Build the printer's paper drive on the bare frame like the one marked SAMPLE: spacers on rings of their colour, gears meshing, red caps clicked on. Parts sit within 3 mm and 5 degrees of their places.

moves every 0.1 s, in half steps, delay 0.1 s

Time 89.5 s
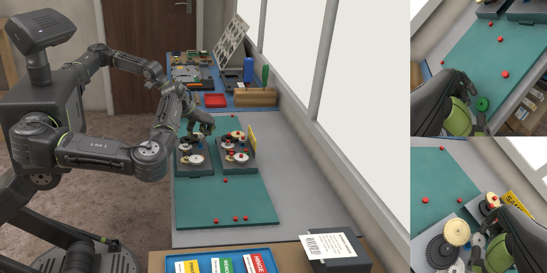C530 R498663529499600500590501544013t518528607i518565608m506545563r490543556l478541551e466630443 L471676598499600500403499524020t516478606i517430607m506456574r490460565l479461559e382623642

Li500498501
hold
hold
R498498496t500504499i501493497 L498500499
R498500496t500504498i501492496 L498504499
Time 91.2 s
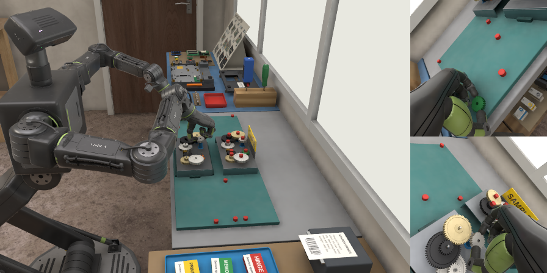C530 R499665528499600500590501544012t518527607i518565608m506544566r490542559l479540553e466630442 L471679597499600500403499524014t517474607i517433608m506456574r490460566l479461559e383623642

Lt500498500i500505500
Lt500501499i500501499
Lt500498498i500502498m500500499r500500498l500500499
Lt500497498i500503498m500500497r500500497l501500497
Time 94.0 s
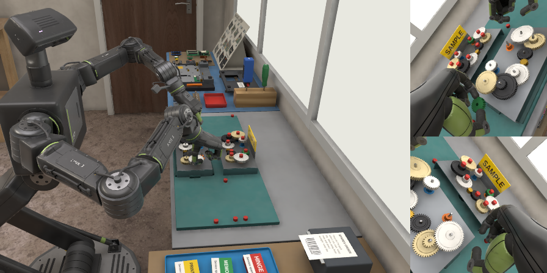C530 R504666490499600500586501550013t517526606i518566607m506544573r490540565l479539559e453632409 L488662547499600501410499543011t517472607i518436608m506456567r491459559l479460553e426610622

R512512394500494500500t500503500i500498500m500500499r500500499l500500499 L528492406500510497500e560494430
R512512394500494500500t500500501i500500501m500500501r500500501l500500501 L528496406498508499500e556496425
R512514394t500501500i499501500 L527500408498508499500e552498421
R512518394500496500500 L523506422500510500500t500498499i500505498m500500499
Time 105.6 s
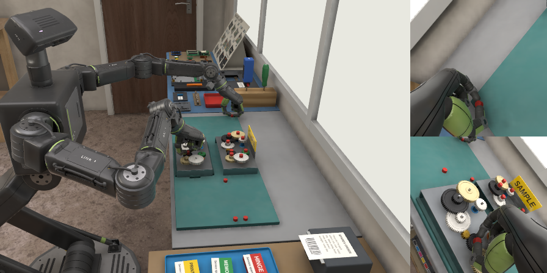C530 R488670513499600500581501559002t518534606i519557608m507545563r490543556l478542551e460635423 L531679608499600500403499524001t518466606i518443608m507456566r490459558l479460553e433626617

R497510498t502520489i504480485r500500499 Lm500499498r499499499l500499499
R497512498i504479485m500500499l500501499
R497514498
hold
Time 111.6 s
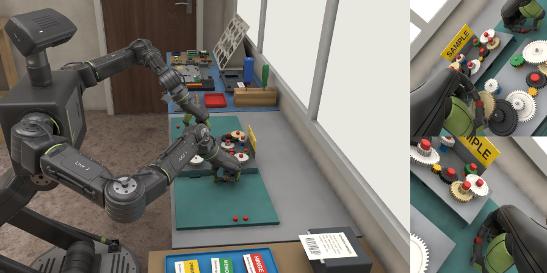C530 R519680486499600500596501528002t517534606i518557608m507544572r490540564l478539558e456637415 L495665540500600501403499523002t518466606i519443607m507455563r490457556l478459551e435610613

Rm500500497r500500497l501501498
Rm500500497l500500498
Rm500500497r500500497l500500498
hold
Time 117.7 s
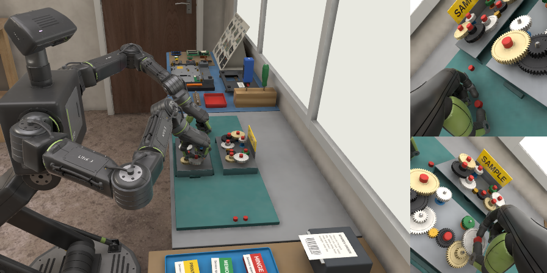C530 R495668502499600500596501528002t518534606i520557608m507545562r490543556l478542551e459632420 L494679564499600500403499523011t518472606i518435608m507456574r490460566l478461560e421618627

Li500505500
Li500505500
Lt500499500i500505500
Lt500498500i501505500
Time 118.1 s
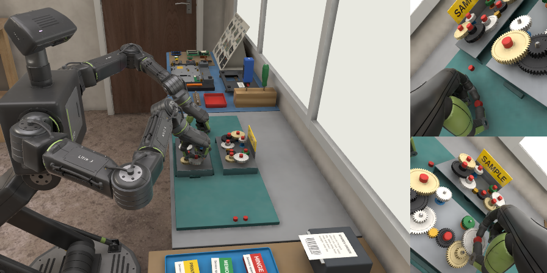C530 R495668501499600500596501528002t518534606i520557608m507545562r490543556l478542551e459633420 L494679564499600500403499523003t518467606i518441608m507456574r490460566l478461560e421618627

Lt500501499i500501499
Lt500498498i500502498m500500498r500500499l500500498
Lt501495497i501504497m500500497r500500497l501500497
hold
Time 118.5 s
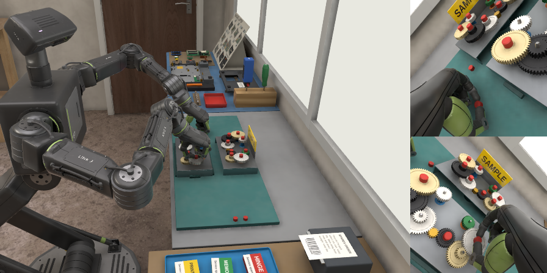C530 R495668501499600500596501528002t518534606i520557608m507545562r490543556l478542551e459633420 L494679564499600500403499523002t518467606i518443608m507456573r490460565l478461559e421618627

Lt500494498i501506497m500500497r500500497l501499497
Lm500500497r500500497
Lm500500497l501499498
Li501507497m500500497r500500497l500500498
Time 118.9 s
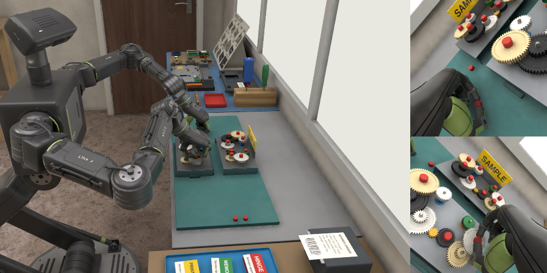C530 R495668501499600500596501528002t518534606i520557608m507545562r490543556l478542551e459633420 L494679564499600500403499523001t517466606i518443608m507456569r490460561l479460555e421618627

Lt501495498m500500497l500500498
Rt501506498i501491495m500500501r500500501
R498500499t502513494i502486491m500500502l500500501 Lt501497499i501505498m500500497r500499498l500499498
R498502499t502519489i503481486m500500501 Lt501498499i501503498m500499498
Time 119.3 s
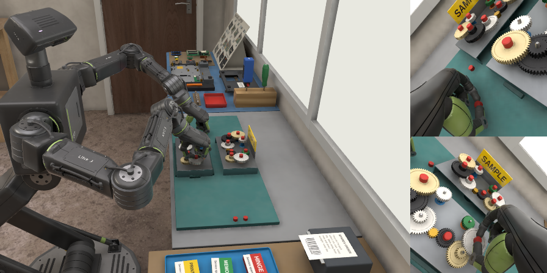C530 R495668501499600500596501528002t518534606i520557608m507545563r490543556l478542551e459633420 L494679564499600500403499523001t518466606i518443608m507456566r490460559l479460553e421618627

R498506499t502520489 Lm500499500r500498500l500499500
R498510499i505480486m500500499l500500499 Lt500498499
R498512499t502520489r500500499 Lm500500502
R498514499
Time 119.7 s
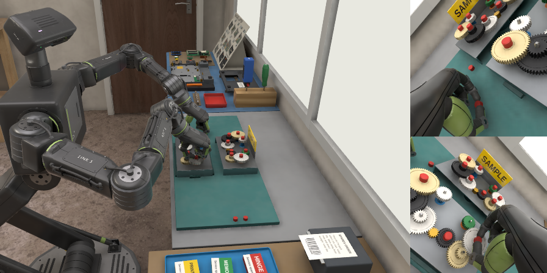C530 R495668501500600500596500528001t519535606i518557608m507545563r490543557l478542551e459633420 L494679564499600500403499523002t518466606i519443608m507455565r490458558l478459553e421618627

hold
Li500504498
R498506499 Lt500497499
R498500499 Lm500500499
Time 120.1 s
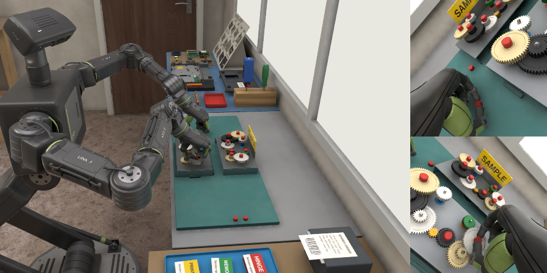C530 R495668501500600501596500528001t519534606i518557608m507545563r490543556l478542551e459633420 L494679564499600500403499523002t518466606i518443608m507455566r490458559l478459553e422618627

R498496499 Lr499500499
R497494500
R497494500 Lr500499499
Lm500500499l500500499
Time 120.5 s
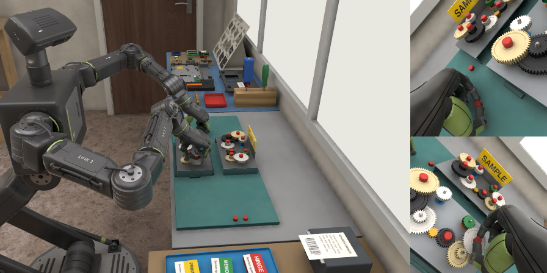C530 R495668501499600500596501528001t519535606i518557608m507545563r490543556l478542551e459633420 L494679564499600500403499523002t518466606i518443608m507455565r490458558l478459553e421618627

Lr500499499
Li501505498
Rt501516491i504484489 L497496500t501496498m500500499
Rt500506498i501494497 L498486499500502500500r500500499
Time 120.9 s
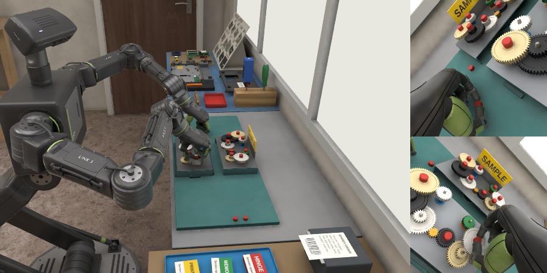C530 R495668501499600500596501528001t519535607i518557609m507545563r490543556l478542551e459633420 L494679564499600500403499523002t518466606i518443608m507455564r490457557l478459552e421618627

Rt500499500i500501500 L498472496500504500500l500499499
Rt500497500i499503500 L495454486500506500500i501505497m500499499
R500496497t500495500i499505500 L492440471500506500500
R502490494500496500500t499494500i499507499m500499505r500498504l501499504 L486438449500508500500t500495498e516464482
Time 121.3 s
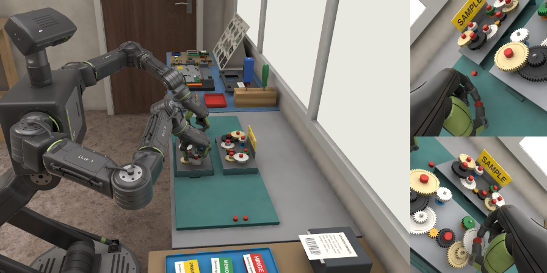C530 R495667502499600500596501528004t519532607i518559609m507545563r490543556l478542551e459633420 L494672563499600500404499527002t518466606i519443608m507455563r490457556l478458551e421616627

R505484486500490500500t499494500i499506499m500498507r500499504l500499503 L482442431500508500500
R516488465500484500500t499498500m500498508r500498507l501498506 L477454418500508500500
R530494443500480500500t500501500m499500506l500500503e471494448 L476466412500508500500i501506497
R542502427500476500500m499501504r500500504l500500503e463496440 L474482411500508500500
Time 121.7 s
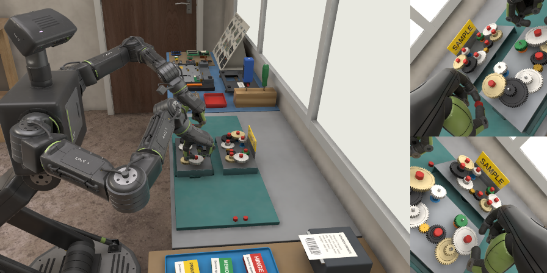C530 R498665497499600500593501536012t518527607i517566608m507542571r490541562l478540556e458632416 L490662548499600500405499532002t518466606i519443608m507454563r490457556l478458551e426609622

R548504419500476500500r500500502l500500502 L474492411500508500500
R548506416500476500500r500500502 L478506423500508500500
R547508418500476500500m500500501 L483518442500508500500r500499499
R548508419501476498500r500500502l501500501 L490520467500506500500
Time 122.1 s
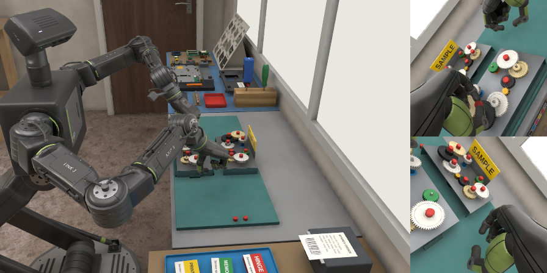C530 R509667479499600499585501552011t518528607i517566608m506543573r490541565l478540558e450632405 L486661530499600501407499538002t518466606i518443608m507454563r490457556l478458551e435606612

R547510420501476498500 L494518485498504499500
R546512419500476500500 L497510498
R547512420498476499500l500499501
R547514420498476499500 L498498503500500500500
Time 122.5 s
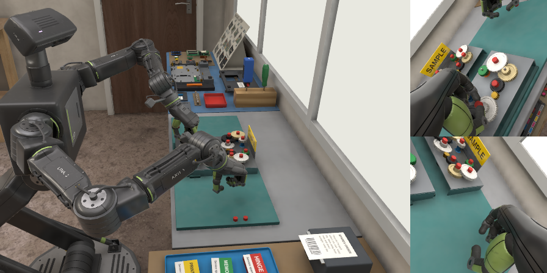C530 R520670461499600500575501566011t518529607i517566608m506543574r490541566l479540559e445633399 L485665527500600500408499540002t518466606i518443608m507454563r490457556l478458551e438608609

R545516424500474500500
R539518434501474498500
R531518448500476497500
R520516467498484499500e514500518
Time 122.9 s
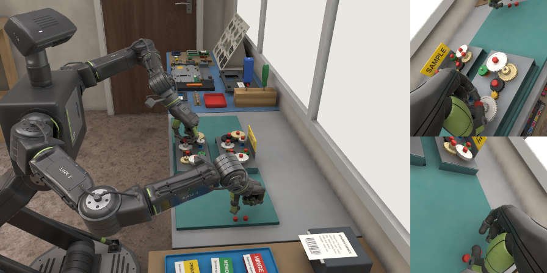C530 R529674445499600500562501579011t518529607i517566608m506543574r490541566l479539560e447635401 L485665527499600501408499540002t518466606i518443608m507454563r490457556l478458551e438608609

R509512484498490499500e509498512
R502506494
hold
hold
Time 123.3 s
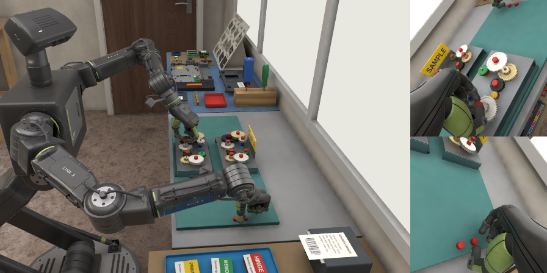C530 R532677442499600500556501583011t518529607i517566608m506543574r490541566l479539560e449635404 L485665527499600501408499540002t518466606i518443608m507454563r490457556l478458551e438608609

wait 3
R498494503 L498498503
hold
R498496503
hold
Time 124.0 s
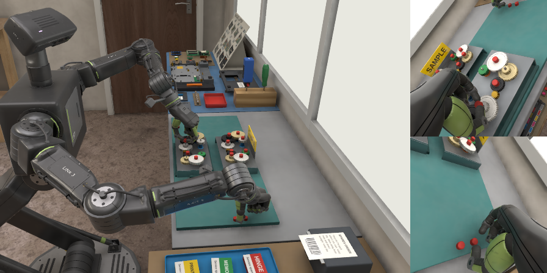C530 R532677442500600499557501582011t518529607i517566608m506543574r490541566l479539560e449635404 L485665527499600501408499540002t518466606i518443608m507454563r490457556l478458551e438608609

hold
R498502503
R498506503 L499500502
R499510502 L499504502
R497512500 L499506502
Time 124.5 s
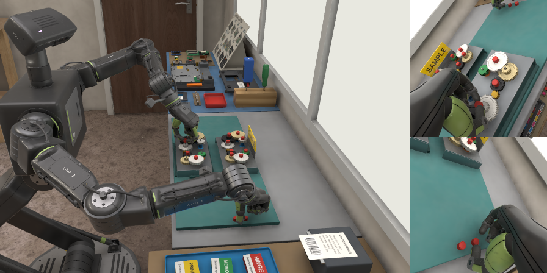C530 R532678442500600499556501583011t518529607i517566608m506543574r490541566l479539560e449636404 L485665527499600501408499540002t518466606i518443608m507454563r490457556l478458551e438608609

R497510500 L499506502
R499504502 L498506503
R499500502 L496504502
hold
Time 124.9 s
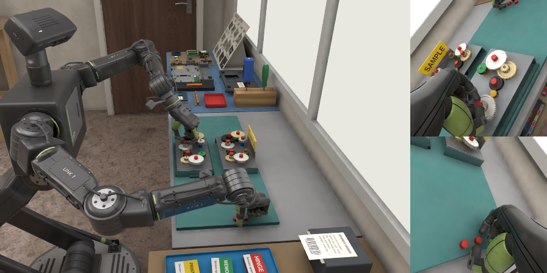C530 R532680442499600499556501583011t518529607i517566608m506543574r490541566l479539560e448637404 L485667527499600501408499540002t518466606i518443608m507454563r490457556l478458551e438609609

L499500502
Rt500505500i501495500
hold
Ri501495500
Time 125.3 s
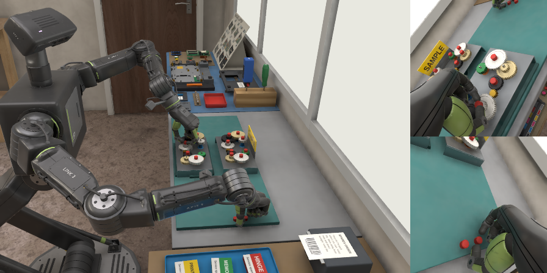C530 R532680442499600499556501583008t518531607i518564608m506543574r490541566l479539560e448637404 L485667527499600501408499540002t518466606i518443608m507454563r490457556l478458551e438610609

Ri500495500
Ri500495500
Rt499501500i500495500
Rt500499499i501499499
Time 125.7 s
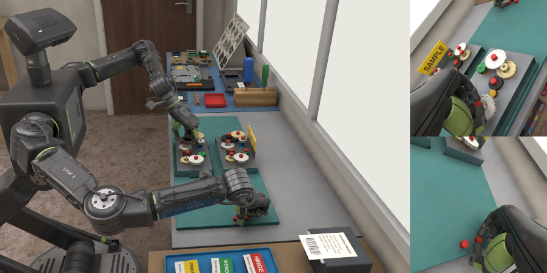C530 R532680442499600499556501583003t518533607i518559609m506543574r490541566l479539560e448637404 L485667527499600501408499540002t518466606i518443608m507454563r490457556l478458551e438610609

Rt500501498i501497498m500500499r500500498l500501499
Rt501504497i501496497m500500497r500500497l501500497
hold
Rt501505498i501495498m500500497r500500497l501501497
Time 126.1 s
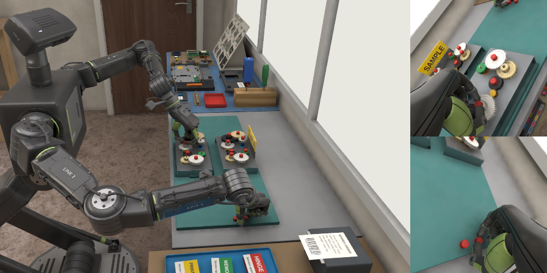C530 R532680442499600499556501583002t518534606i519558608m506543572r490541564l479539558e448637404 L485667527499600501408499540002t518466606i518443608m507454563r490457556l478458551e438610609

Rm500500497r500500497l501500497
Rt500505498i501494497m500500497
Rm500500497r500500497l500500498
Rt500506498i500493497m500500497l500500498
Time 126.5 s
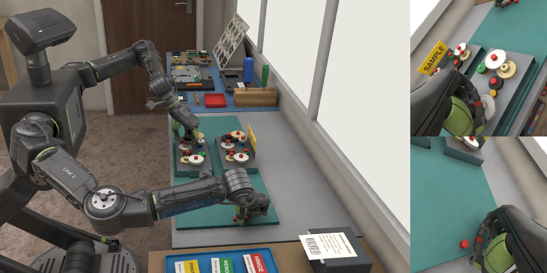C530 R532680442499600499556501583001t518534606i519557608m506543568r491540561l480539555e448637404 L485667527499600501408499540002t518466606i518443608m507454563r490457556l478458551e438610609

Rm500500497r499500497l500500498 Lt500492496i501508495m500501500r500501501
Rm500500497l500501498 Lt501486492i503514491m500501501l501501501
L499502502t502480488i504519486
Rm500501498r500501498 L499506502t502481489i504518487l501500500
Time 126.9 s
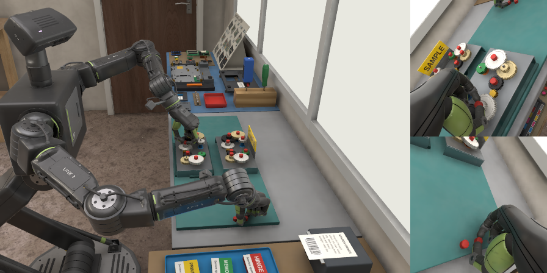C530 R532680442499600499556501583001t518534606i518557608m506543565r490540558l479540552e448637404 L485667527500600501408499540002t518466606i518443608m507455563r490457557l478458551e438610609

L498510503t501485492i503515491m500499499r499499499l500499499
Rm500501499r500501499l500501499 L498512503i503514491
L498514503t503483491i503516490
Rr500502499 Lt503481490i504518489
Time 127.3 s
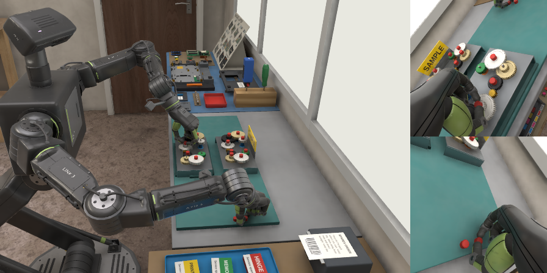C530 R531680442500600499556501583002t518534606i518557608m506544563r490541557l478541551e449637404 L485667527500600500408500540002t517466606i518443608m507455563r489457556l478458551e438610609

Lt504479488i505520487
L498506503i505520486e501494496
L498500503
L498496503
L498494503
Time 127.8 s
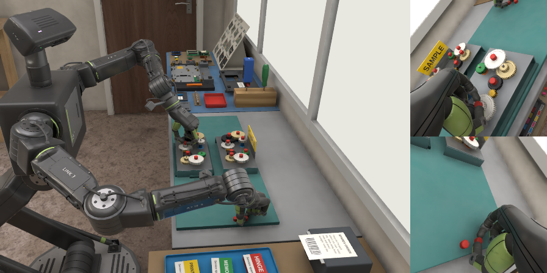C530 R532680442499600499556501583002t518534606i518557608m506545563r490543556l478541551e449637404 L485667527500600500408500540002t517466606i518443608m507454563r489457556l478458551e438609609

hold
L498494503
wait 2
L499498502
hold
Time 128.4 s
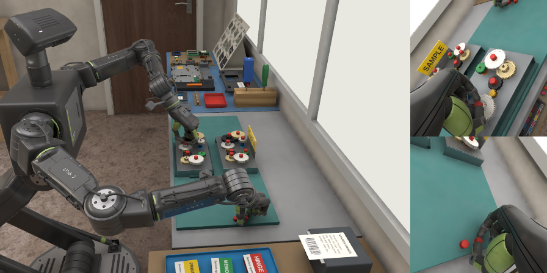C530 R532680442499600499557501583002t518534606i518557608m506545563r490543556l478541551e448637404 L485667527499600501408499540002t517466607i518443608m507454563r489457556l478458551e438609609

Lt504478486
hold
R498492503 Lt503486493i503513492
R496482505 Lt500498499i500503499
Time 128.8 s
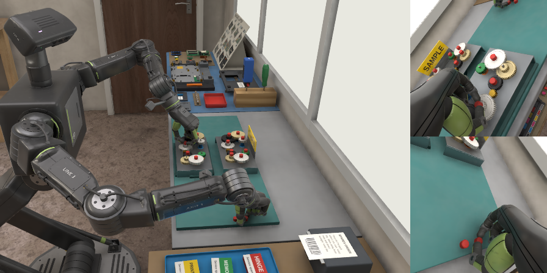C530 R532680442500600499556501583002t518534606i518557608m506545563r490543556l478541551e448637404 L485667527500600501408499540002t517466607i518443608m507454563r489457556l478458551e438609609

R489468514 L498498503t500502500i500498500
R474458535 Lt500504500i500496500
R458456556 L498494503t500506500i499492499m500501502r500501501l500501501
R446460572t501505498i502493495 L498480503500498500500t500505500m500501505r500500503l501503503
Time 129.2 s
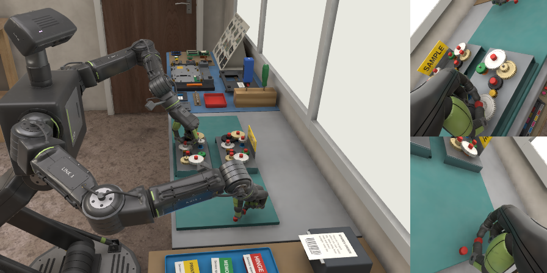C530 R529675446500600499556501583002t518534606i518557608m506545563r490543556l478541551e448635403 L485667527500600501408499540005t517468607i518441609m507454563r489457556l478458551e438609609

R440466583 L495470514500496500500i499495500m500501506r500501505l500501503
R437472588 L490466537500496500500t501500500i500498500m499500506r501503505l501502505
R436476589e505492504 L486474562500494500500t500499500m499500506r500502506l500500504
R436478589e508486506 L483486582500492500500m500501505r500500503l501500502
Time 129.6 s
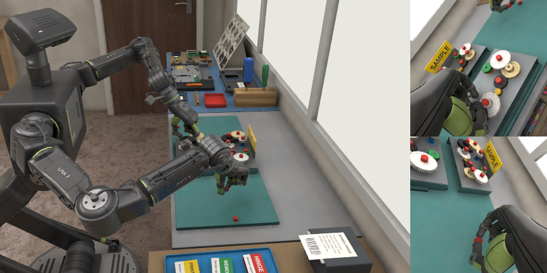C530 R517668462500600499557501583002t519534606i519557608m506545563r490543556l478541551e446634400 L484662530499600501408499538012t517473607i517435608m507456569r490458560l478460554e435607612

R437482590 L480498593500492500500r500499503l500500502
R436486589 L479508594500494500500r500500502
R436488589 L480514593500494500500m500500501l500500502e428520559
R437492588 L480520593500494500500e424518551
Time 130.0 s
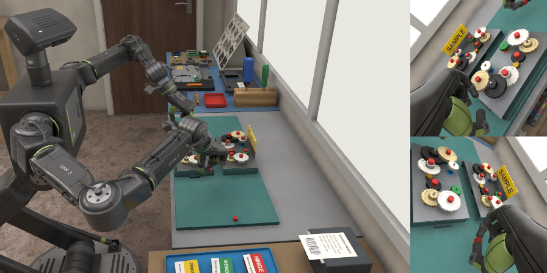C530 R503664482500600500556500583002t519534606i519557608m506545563r490543556l478541551e448632402 L480661549500600500406500533011t517472607i518434608m507457574r490459565l478460558e422609625

R440496583 L482524591500494500500l501500501
R447502570 L480530587502494501500
R461504556 L483532580502492501500
R475508534 L486536565500492500500l500501501
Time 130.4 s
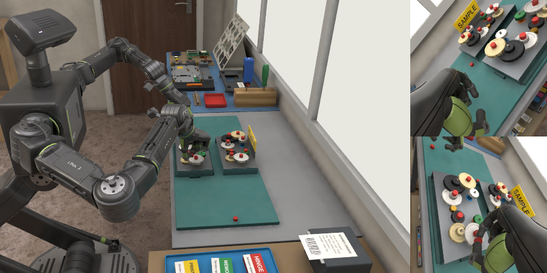C530 R491663499500600500556500583002t519534606i519557608m506545563r490543556l478541551e453632410 L476667569499600500404499529011t517472607i518434608m507457574r490459566l479460559e405615636

R485510516 L489534544500494500500
L492526524
L496516509501498498500
hold
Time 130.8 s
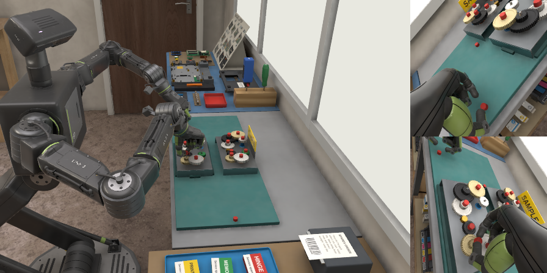C530 R487665505499600500556500583002t519534606i519557608m506545563r490543556l478541551e455633413 L474674579499600500403499525011t517472607i518434608m507457574r490459566l478461560e396619639

L498500499
R498498499
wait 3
R498498496 L499496494
hold
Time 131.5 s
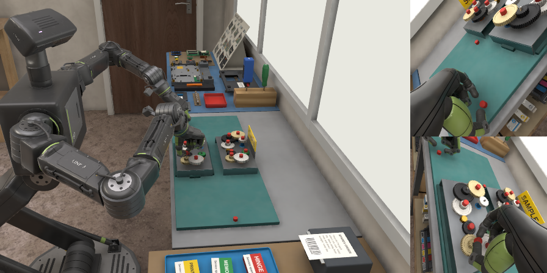C530 R487665505499600500556500583002t519534606i519557608m506545563r490543556l478541551e455633413 L473676580500600500403500524011t517472607i518434608m507457574r490459566l478461560e396620639

hold
hold
R500500497 L498502499
R500502497 L500508497
R500506497 L500512497
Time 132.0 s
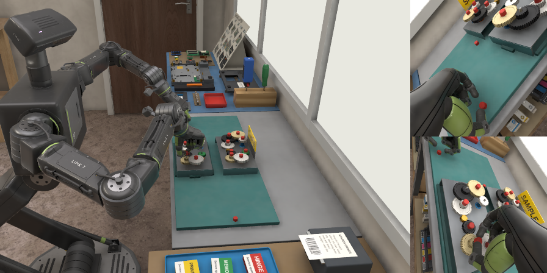C530 R487665504499600500556500583002t519534606i519557608m506545563r490543556l478541551e455633412 L474676579500600500403500524011t517472607i518434608m507457574r490459566l478461560e396620639

R500506497 L498512499
R498506499 L498510499
R498506499 L498506499
R498504499 L498502499
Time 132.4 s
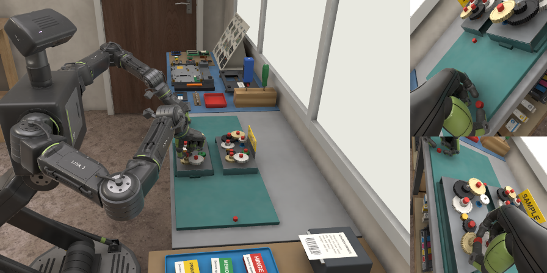C530 R488667504499600500556500583002t519534606i519557608m506545563r490543556l478541551e455634412 L474679579500600500403500524011t517472607i518434608m507457574r490459566l478461560e397621639

hold
hold
Lt500495500i500505500
hold
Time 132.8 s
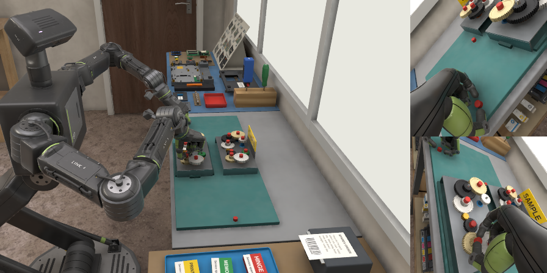C530 R487668504499600500556500583002t519534606i519557608m506545563r490543556l478541551e455634412 L474679579500600500403500524011t517472607i518434608m507457574r490459566l478461560e397621639

Li500505500
Li501505500
Li501505500
Lt501498500i501505500
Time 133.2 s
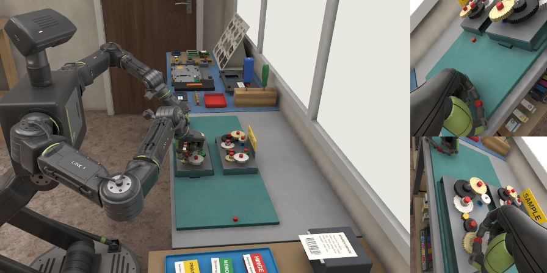C530 R487668504499600500556500583002t519534606i519557608m506545563r490543556l478541551e455634412 L474679579500600500403500524003t517467607i518440608m507457574r490459566l478461560e397621639

Lt501501499i500501499
Lt501498498i500502498m500500498r500500499l501499498
Lt501495496i501504496m500500497r500500497
Lt500495497m500500497l501500497
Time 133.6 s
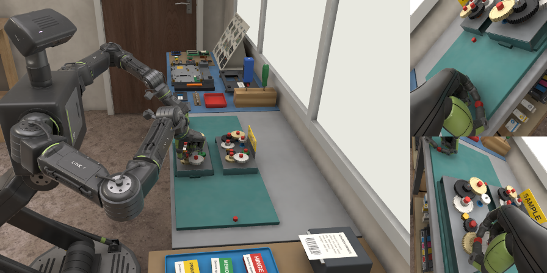C530 R487668504499600500556500583002t519534606i519557608m506545563r490543556l478541551e455634412 L474679579500600500403500524003t518468607i519442608m507457574r490459566l479461560e397621639

Lt500494498i501506498m500500497r500500497l501500497
Lm500500497r500500497
Lm500500497l500500498
Li501506497m500500497r500500497l500500498
